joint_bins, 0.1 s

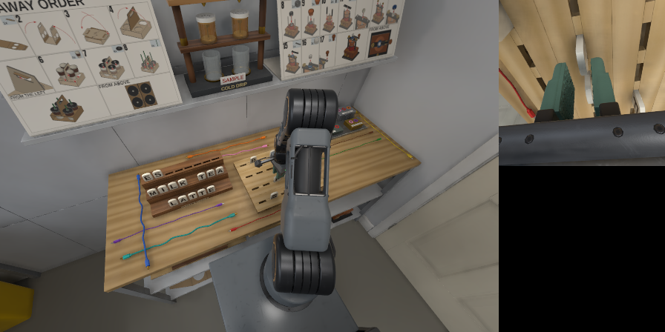R joints 26 44 108 0 28 -117, 450 -188 80, 0 0 -100, 100 2 0, 21. Torso joints 543. Base. Camera 10 138 804, 57 -24 -79, -38 -92 0

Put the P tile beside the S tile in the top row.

128 131 127 128 126 128 58 128 128 128 128
